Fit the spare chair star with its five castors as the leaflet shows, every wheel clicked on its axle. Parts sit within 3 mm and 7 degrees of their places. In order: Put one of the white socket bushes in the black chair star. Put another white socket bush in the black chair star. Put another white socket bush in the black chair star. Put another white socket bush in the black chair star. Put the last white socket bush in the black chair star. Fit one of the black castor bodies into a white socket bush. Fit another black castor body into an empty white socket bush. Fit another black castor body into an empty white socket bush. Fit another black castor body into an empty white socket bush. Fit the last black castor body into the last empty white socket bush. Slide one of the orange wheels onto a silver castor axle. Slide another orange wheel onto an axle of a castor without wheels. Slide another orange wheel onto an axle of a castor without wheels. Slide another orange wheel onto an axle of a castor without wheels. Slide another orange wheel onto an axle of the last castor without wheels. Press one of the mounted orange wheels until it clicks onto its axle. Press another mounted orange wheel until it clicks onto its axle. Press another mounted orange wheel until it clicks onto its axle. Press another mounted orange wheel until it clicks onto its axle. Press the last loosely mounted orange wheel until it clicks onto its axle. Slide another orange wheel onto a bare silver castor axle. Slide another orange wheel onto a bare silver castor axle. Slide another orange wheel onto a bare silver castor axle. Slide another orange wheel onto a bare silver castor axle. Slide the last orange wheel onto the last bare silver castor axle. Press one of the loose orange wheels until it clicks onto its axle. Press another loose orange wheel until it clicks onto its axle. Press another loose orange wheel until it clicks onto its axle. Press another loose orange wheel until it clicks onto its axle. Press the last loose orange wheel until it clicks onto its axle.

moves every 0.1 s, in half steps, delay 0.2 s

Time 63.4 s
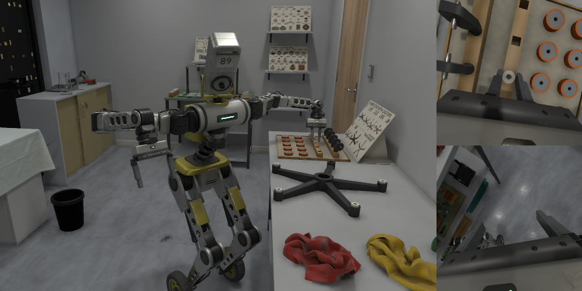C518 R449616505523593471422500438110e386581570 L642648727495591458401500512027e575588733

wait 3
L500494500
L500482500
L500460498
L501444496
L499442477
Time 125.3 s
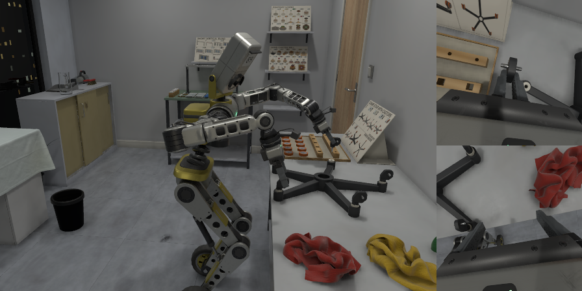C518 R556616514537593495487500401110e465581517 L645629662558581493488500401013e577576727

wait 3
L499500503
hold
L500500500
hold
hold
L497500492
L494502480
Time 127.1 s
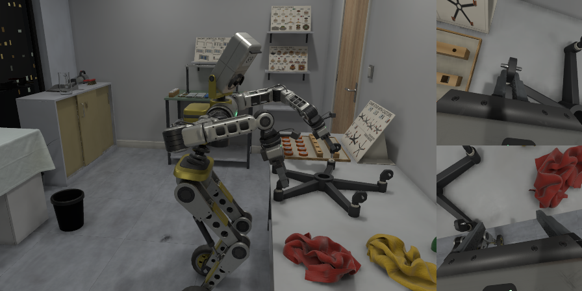C518 R556616514537593495487500401110e465581517 L641633646558581493488500401013e581576717

L500528500
L500530500
L500522500
L500514500
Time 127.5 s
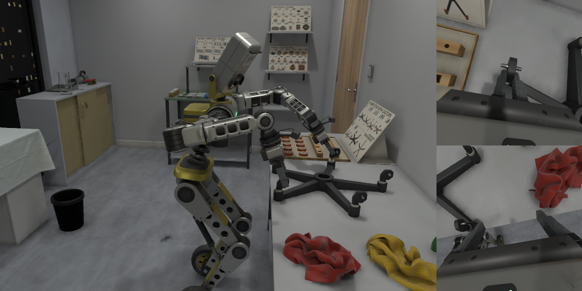C518 R556616514537593495487500401110e465581517 L640640646558581492487500401013e582579715

hold
hold
hold
hold
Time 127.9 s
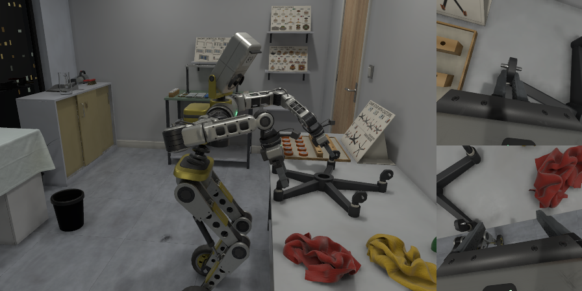C518 R556616514537593495487500401110e465581517 L640641646559581492487500401013e582580715

L500500500500500500539
hold
hold
hold
hold
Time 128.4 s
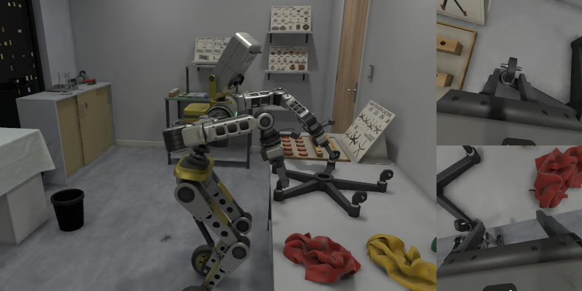C518 R556616514537593495487500401110e465581517 L640641646559581492487500401052e582580715

hold
L496492500
L487484501
L478468502
L470460509501500502500
L466462524505506504500
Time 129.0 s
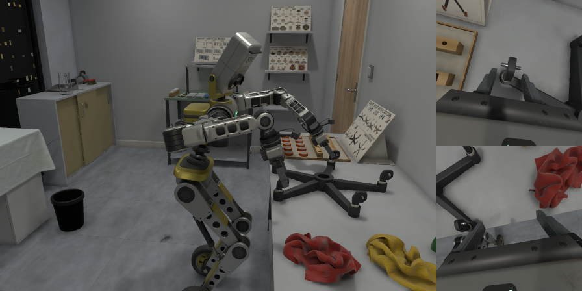C518 R556616514537593495487500401110e465581517 L639639646559581492487500401052e581578717

L464472544510514508500
L468488577519524514500e467474564
L470502602525534520500
L470510616528538522500
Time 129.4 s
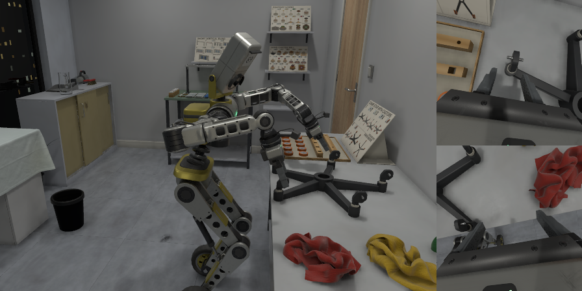C518 R556616514537593495487500401110e465581517 L631632653555583492480504402052e577573726

L470514624529540524516
L470512624532542525500
L471514625532542525500
L471512625531540523500
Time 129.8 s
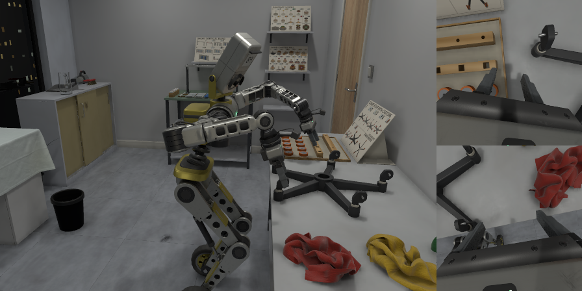C518 R556616514537593495487500401110e465581517 L625634678539592497451518414068e566573743

L471512625529540524500e451504546
L471512625531542523500e454504539
L472510627531542523500e454510536
L473510629532540525500e458514531
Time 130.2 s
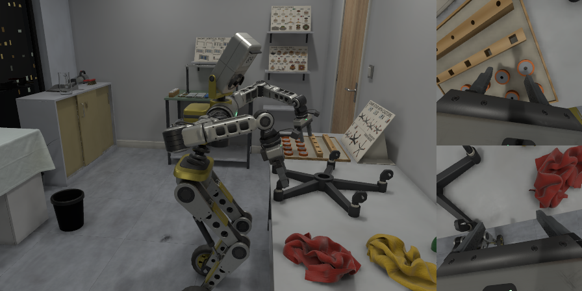C518 R556616514537593495487500401110e465581517 L619636702525597507428524435068e558575751

L474508628532540525500e459514529
L474508628531542523500e459514526
L473508626531542523500e460516523
L473508626531540523500e461518520
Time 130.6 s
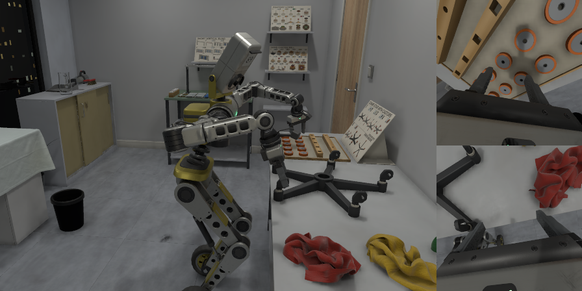C518 R556616514537593495487500401110e465581517 L612638732512596525407520470068e545578760

L476510622530538521500e460516519
L480514607526534519500
L485518585520526516500
L492516555513516509500
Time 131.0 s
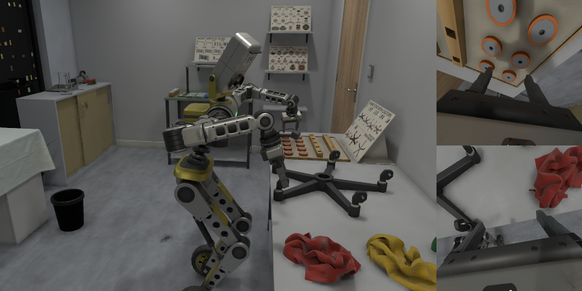C518 R556616514537593495487500401110e465581517 L607640759507590543400507501068e537582764

L498512530507508503500
L499506513504504502500
hold
hold
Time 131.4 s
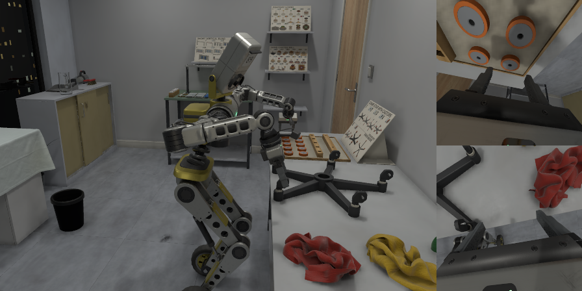C518 R556616514537593495487500401110e465581517 L605643769506587549401501512068e534584765

L502500499
hold
hold
hold
L501506502
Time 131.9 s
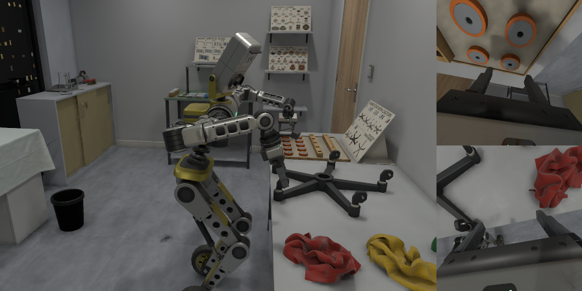C518 R556616514537593495487500401110e465581517 L605644770506587550401500512068e535583765

L500514504
L499524510
L501534513
L504538517
L504536517
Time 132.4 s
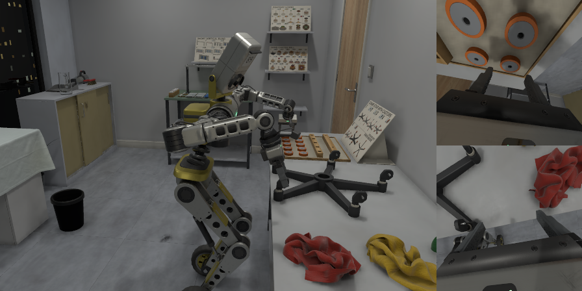C518 R556616514537593495487500401110e465581517 L605646771506587550401500512068e535584765

L502526511
L500516504499500498460
L499508503499500498460
L499504503500500500460
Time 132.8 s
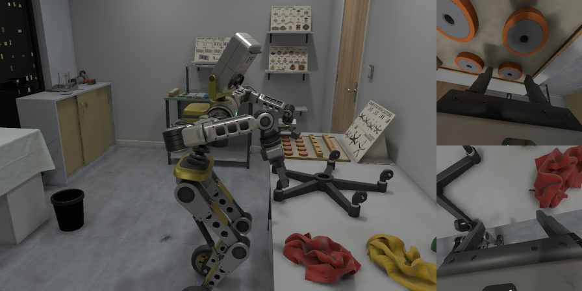C518 R556616514537593495487500401110e465581517 L606654774506587550401500512068e536585764

L501502502500500500490
L500502500500500500490
L500502500500500500490
hold
